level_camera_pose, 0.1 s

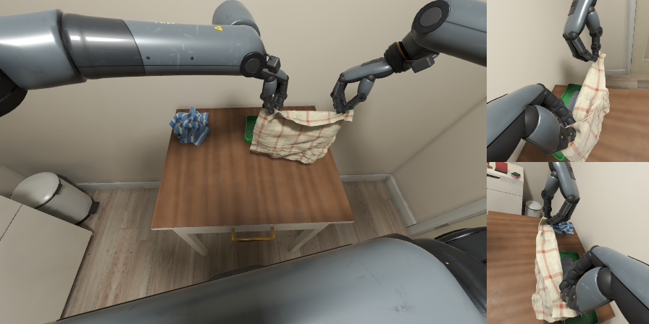R 273 365 416, -3 98 -21, -80 10 59, 0, tips 17 45 121, 24 54 123, 6 56 124, -13 51 121. L 77 362 411, 4 98 -21, -69 -12 -71, 0, tips 18 -43 121, 24 -57 124, 6 -57 123, -13 -53 121. Base. Head -13 56. Camera 1438, 0 83 55, 100 0 0
R568591354497598479420510559000t500500500i500500500m500500500r500500500 L519590353504598479431488429000t500500500i500500500m500500500r500500500 B500500500 E500500

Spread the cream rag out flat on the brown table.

R569589355497597478420511559000t501507497i500494498m500497498 L520588354504597478430487430000t501492497i499507497m500501500
